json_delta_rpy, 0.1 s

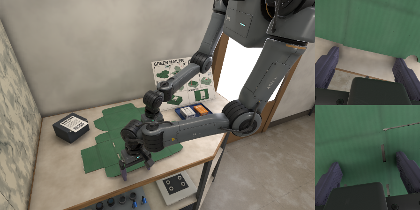R 404 33 816, 4 -8 -100, -91 -42 0, 94. L 464 263 817, -1 2 -100, -88 -47 0, 93. Base. Camera 411 726 1449, -4 -83 -56, -100 4 3

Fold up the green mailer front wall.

{"left": {"position": {"x": 0.1, "y": 0.0, "z": 2.4}, "grip": 1.00}}
